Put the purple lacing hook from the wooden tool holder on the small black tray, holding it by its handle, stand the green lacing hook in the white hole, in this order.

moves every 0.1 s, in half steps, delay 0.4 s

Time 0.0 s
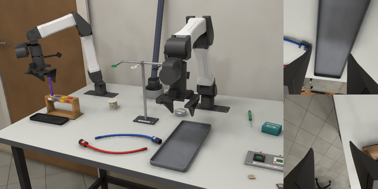C520 R373607626499600501589501455075 L534607499500600503590501456075

hold
R503500492496498501500 L511498502
R507498478491494504496 L527496503501498502500
R516496464481490507500 L554498514503496501500
R524494450474484510496 L583500526504492500495
R530492444468482512500 L602502538506492498500
R537490439466482513497 L611506546505492496500
R542490437464482512500 L609508551505492496500
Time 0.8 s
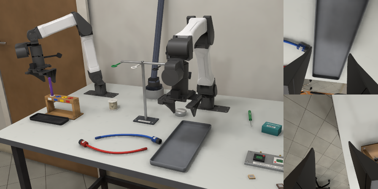C520 R374607623499600497590500457071 L537608499501600504590501457075

R544488430464482512496 L608508553505492496495
R542486431464484512500 L607510556503494497500
R543484432464484512496 L607512556502496495497
R542484441463484510500 L608514560502496495500
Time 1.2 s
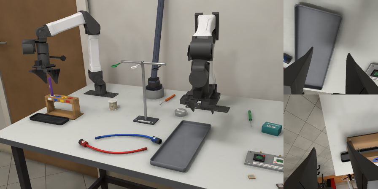C520 R379606614494598480594498465064 L554609506502600509592501462070

R539486445465484509500 L609514561500496496497
R531490456471486509500 L606516565500496496500
R525492469479490506500 L601516564501496497497
R515494484486494503500 L596516562501498497500
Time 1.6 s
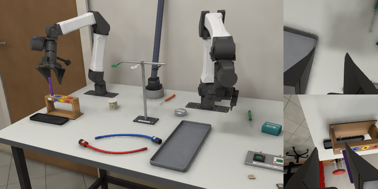C520 R388603600491588454598498478056 L577612518504599514594501467062

L594516561501500497500
L580516553501500497500
L559512542501500497500
L535508525
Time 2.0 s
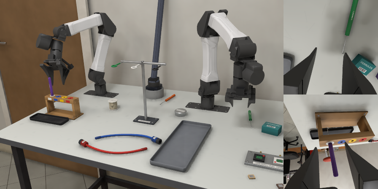C520 R394601593492579439599500487056 L597615530505599515596500471056

hold
hold
hold
R500498494493500503497
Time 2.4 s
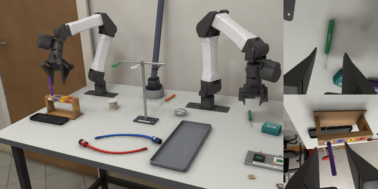C520 R394601593492578439599500487056 L610618539505599516596500472056

R496496489486502503495 L503502501501500497496
R495492482478500504500 L497510493
R493490477471500507500 L490522485500500500493
R493490475465502509500 L481538479503498501500
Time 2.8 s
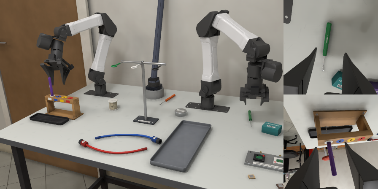C520 R394601593492578438599500487055 L611618539505599516596500472056

R492490473461502510495 L478548476503496503493
R488488475459500509500 L478554481503496503500
R488488475460500509497 L482552486501496502494
R488490475463500510500 L485548493
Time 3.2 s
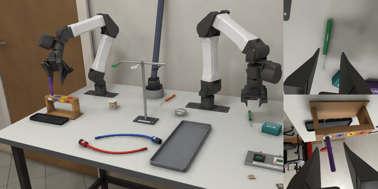C520 R393599589490568427599502487051 L610620537505599515596499472045

R493490477467498508500 L488540496
R496492484473498508500 L491530499501498502500
R498494490481500505500 L494520500
L494514500
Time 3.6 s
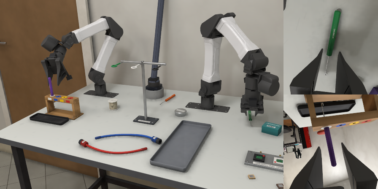C520 R391597584486547413599504486043 L607629534504598517597500474032

L494514500501500504497
hold
L496514500501500502469
hold
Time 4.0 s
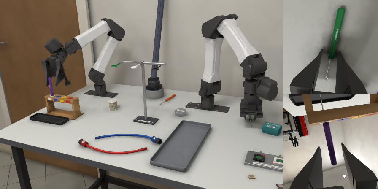C520 R390596581485533407599506487043 L606632533505598517597500474032

hold
hold
hold
hold
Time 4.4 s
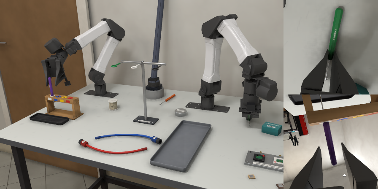C520 R390596581485532406599507486043 L605632534503598518597501474011

R497494493499500503495
R494490485500500504489
R492490484
R494490483501500504496
R493488488
R494488489
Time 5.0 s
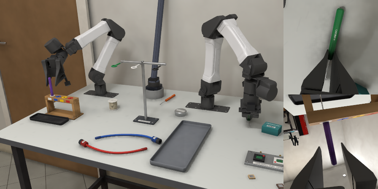C520 R390596581485532406599507487042 L605632534503598518597501474011

hold
hold
hold
R494490496499500503472
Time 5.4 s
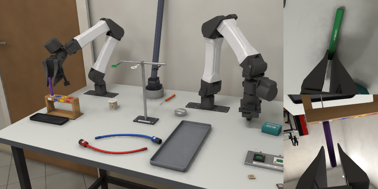C520 R390596579485533407599508487028 L605632534503598518597501474011

hold
hold
hold
R495490498 L502506495
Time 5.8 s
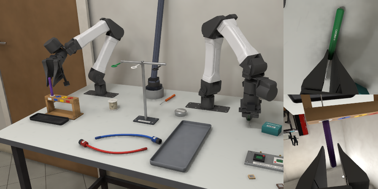C520 R390596578485533407599508487028 L605632534503598518597501474011

R494488502501502502500 L502488493497500499500
R493482505501502504500 L502474493
R491474510503504503500 L503462492
R490466512502504506500 L505454490
R492460512 L503450490
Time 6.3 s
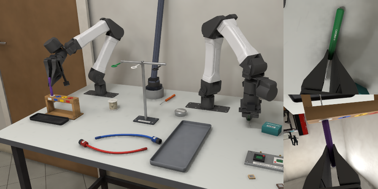C520 R389595578485532407599509487011 L605632534503598518597501474011

R493460511503504507500 L504450494
R498462505502504506500 L503452497
R501466502502502506500 L500460496497500499500
R503468501501502504500 L501468497
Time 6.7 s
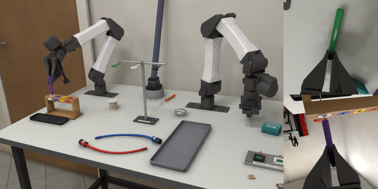C520 R389593579485534407599508487011 L605627534503598518597502474011

R501472502 L502478499
R500476500501502502500
hold
R498488501 L504490499
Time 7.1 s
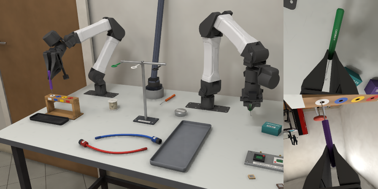C520 R390587579485534407599509487011 L606620533503598517597501474011

hold
hold
R502482499 L483490506499496503500
R505472496502500499500 L462488512501490508500
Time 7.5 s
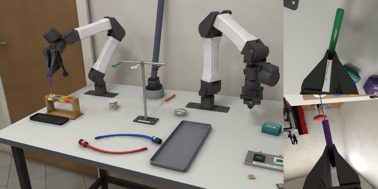C520 R390584579485534407599509487011 L606618533503598518597501475011

R503456492505498502500 L436484522505482513500
R502450489511496507500 L411484530511478517500
R503458484519490512500 L391484535514474520500
R503474480528486513500 L381486536517472521500
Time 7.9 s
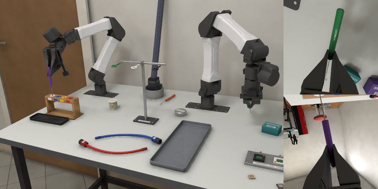C520 R391583579485534407599509487011 L604617534502598517597502476011

R502488478534484515500 L379488537517470523500
R504498477534484517500 L382492538517472523500
R504506481536482516500 L388490543520472525500
R501512480536480516500 L381484554526468529500
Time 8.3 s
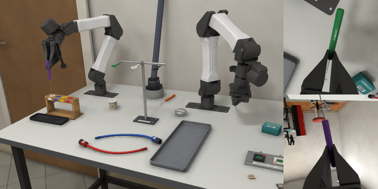C520 R391575576487541410599516493011 L587615538488597522599514492011

R497516480536480516500 L375478571535464531500
R497520480536480516500 L382474572536468527500
R496524478538480516500 L391472563531472525500
R493526477538480516500 L396470559530474523500
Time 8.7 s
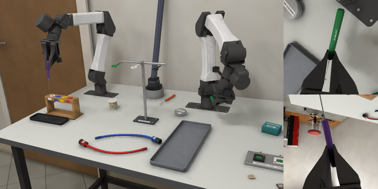C520 R392575572491560420596525508011 L568615540472593523596527507011

R493528477536478516500 L401472555530476523500
R494530479535478514500 L407474548528476524500
R498534477537478514500 L412476544527476522500
R499538475537478514500 L417476540527478522500
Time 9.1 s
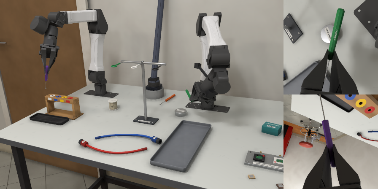C520 R391579568493576436591531527011 L546612551451581532586539532011

R499540475538478516500 L422474532527478522500
R498542477538478516500 L430472524527478522500
R499544481537478514500 L437468515527480522500
R504548481537478512500 L445468508527484520500
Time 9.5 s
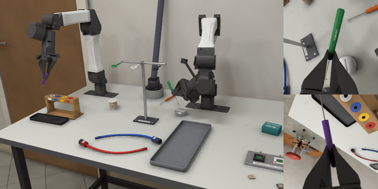C520 R390586564493589454583530546011 L528608559435567536574543552011

R506552481537476512500 L459472505521488516500
R506554481537476514500 L474478505515494511500
R505556485537476514500 L487486505
R507558489537476512500 L495494504504500505500
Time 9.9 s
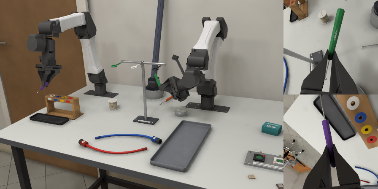C520 R390594560489596476573524563011 L515602562422551536559542569011

R508558493537474512500
R507560495537474512500
R511560500536474510500
R513560506537476507500
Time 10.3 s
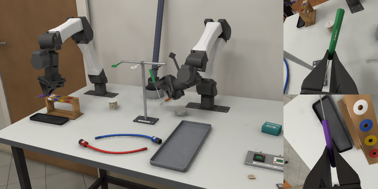C520 R391605556483599496561513578011 L510599562418544536554539574011

R513552512533480507500
R509540514526486505500
hold
hold
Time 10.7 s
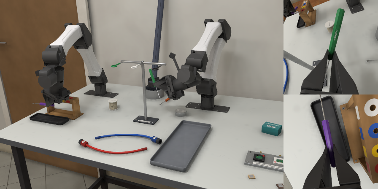C520 R393616555476596514548499588011 L510599562418544536554539575011

R501510508
hold
R502510506
R507512497506498498500
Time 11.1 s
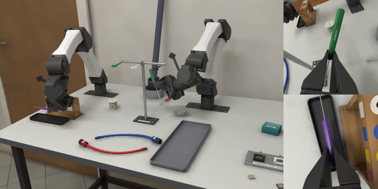C520 R394621556472593522542491590011 L510599562418544536554539575011

R515518490505500496500
R519528482507498495500
R520536480509496495500
R517542477
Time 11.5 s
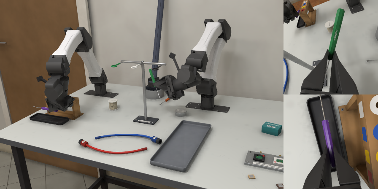C520 R395621556472593523542490590011 L510599562418544536554539575011

R515542477503498497500
R511540489504498499500
R509538501506498498500
R506530504506500498500
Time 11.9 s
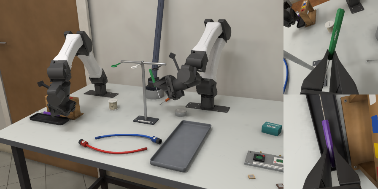C520 R397626554474593526541486590011 L510599562418544536554539575011

R507528506506500498510
R507528506506500498507
R506528504
hold
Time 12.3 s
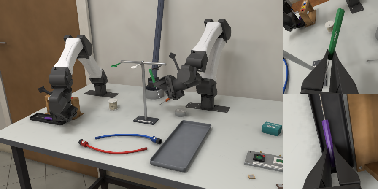C520 R398632551474593527539484591011 L510599562418544536554539575011

R508524503503500497500
R507500502501500497500
R507472497497500497506
R510442492492498497500
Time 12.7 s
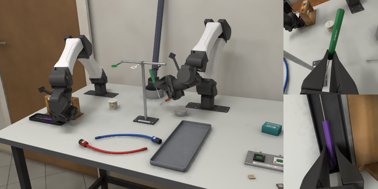C520 R398632552474592528539484591018 L510599562418544536554539575011

R513416482486494497508
R522400479476490498500
R533396481469490497500
R549396488462492495500
R561400498459494494505
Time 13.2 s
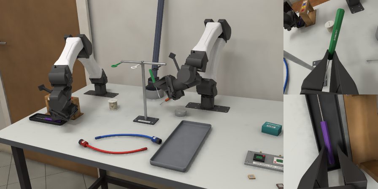C520 R399629552475592529539483591024 L510599562418544536554539575011

R574408510460496490500
R582418518461498487500
R589432532463500482500
R597442542466502479505
